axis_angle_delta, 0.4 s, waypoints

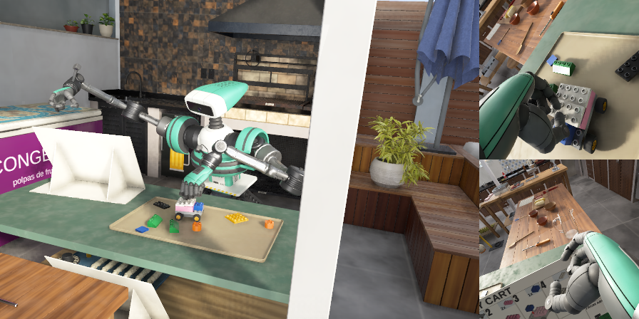R 580 -421 338, 20 80 -57, 97 -25 -1, 22, tips 16 21 106, 17 73 107, 6 44 74, -10 40 66, -22 39 59. L 509 200 69, 0 -1 -100, -96 26 -1, 0, tips 18 -36 105, 19 -56 106, 6 -43 73, -10 -40 65, -22 -39 59. Base. Camera 1514 989 568, -83 -49 -25, -52 85 7

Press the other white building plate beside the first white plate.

right gripper: 2.3; thumb: 0.0 0.0 0.0; middle: 0.0 0.0 0.0; ring: 0.0 0.0 0.0; little: 0.0 0.0 -0.1
left position: 0.1 -0.3 0.0; gripper: 0.3; thumb: 0.0 0.2 0.2; index: -0.1 -0.4 0.2; middle: 0.0 0.0 0.1; ring: 0.0 0.0 0.1; little: 0.0 0.0 0.1
base: 0.0 0.0 0.0
